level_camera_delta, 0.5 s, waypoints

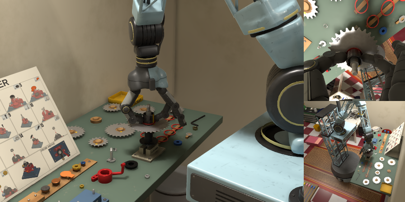R -10 504 1133, 3 100 1, 97 -3 25, 31, tips 0 -29 158, 30 97 175, 0 26 160, -30 97 176. Camera 618, 0 36 93, 100 0 0

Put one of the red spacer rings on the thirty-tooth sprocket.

R500504500500500500502t500499500i500500500m500501500r500499500
